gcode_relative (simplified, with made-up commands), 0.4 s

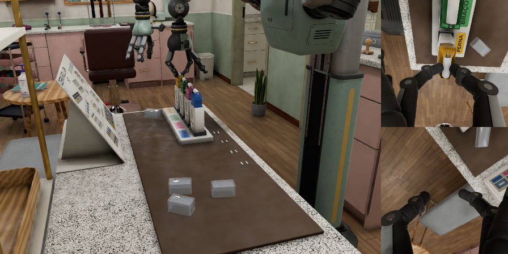R 564 -298 980, 1 0 -100, 59 81 1, 45, tips 0 -32 145, 23 99 132, 0 30 147, -23 103 129. L 456 -144 938, 1 0 -100, 100 -2 1, 8, tips 0 17 145, 23 -92 138, 0 -9 147, -23 -92 138. Base. Camera 757 1137 1231, -24 -90 -37, -96 26 -3

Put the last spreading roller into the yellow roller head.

T1 G91 G1 X0.0 Y0.0 Z0.0 A0.0 B0.0 C0.0 S45.3
T2 G91 G1 X0.0 Y0.5 Z-3.8 A0.0 B0.0 C0.0 S0.0
T2 M100 (thumb) 0.0 -16.4 -7.3
T2 M100 (index) 0.0 2.4 0.9
T2 M100 (middle) 0.0 23.7 -14.5
T2 M100 (ring) 0.0 1.4 0.5
